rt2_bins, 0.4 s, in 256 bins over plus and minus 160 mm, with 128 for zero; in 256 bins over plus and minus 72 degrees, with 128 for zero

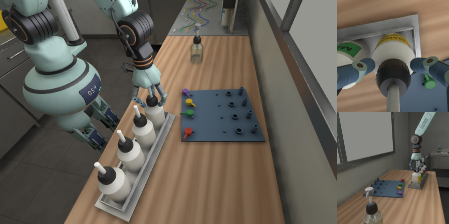R 441 -98 147, 0 -1 -100, 73 68 -1, 52, tips 0 -34 146, 30 17 146, -29 17 146. Base. Camera 642 -504 556, -23 64 -73, 97 23 -10

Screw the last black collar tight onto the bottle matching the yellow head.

0 128 128 128 128 128 147 186 128 131 128 125 127 128 131 127 128 128 128 128
